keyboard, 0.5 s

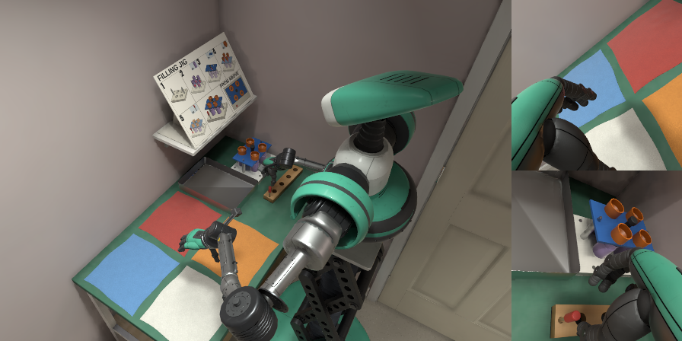R 71 1145 1118, -1 100 -1, -44 1 90, 46, tips 15 16 124, 24 77 125, 7 77 125, -10 40 66, -21 39 59. L -165 1069 704, 1 100 0, 86 0 -51, 96, tips 15 12 123, 21 -106 124, 4 -106 125, -13 -107 122, -28 -104 102. Base. Camera 1273, 1 70 71, 100 -1 0

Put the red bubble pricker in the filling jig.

R> d3 f2 s8 e2
